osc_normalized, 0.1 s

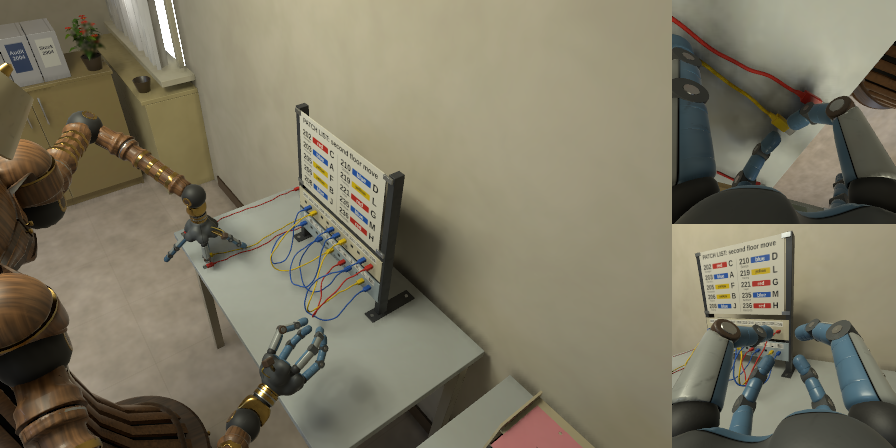R 646 -221 1020, 84 47 26, 51 -52 -68, 50, tips 0 -35 179, 35 0 179, 0 34 179, -35 0 179. L 479 429 791, 0 0 -100, -14 -99 0, 20, tips 0 20 163, 140 0 163, 0 -20 163, -146 0 157. Base. Camera 374 -921 2049, 33 68 -65, 91 -42 2

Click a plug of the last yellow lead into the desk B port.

[-0.028, 0.174, 0.001, 0.009, -0.002, 0.067, 0.50, 0.000, 0.000, 0.000, 0.000, 0.000, 0.000, 0.000, 0.000, 0.000, 0.000, 0.000, 0.000, 0.003, 0.001, -0.021, 0.000, 0.000, 0.000, 0.79, 0.000, 0.000, 0.000, 0.000, 0.000, 0.000, 0.000, 0.000, 0.000, 0.000, 0.000, 0.000, 0.000, 0.000, 0.000]
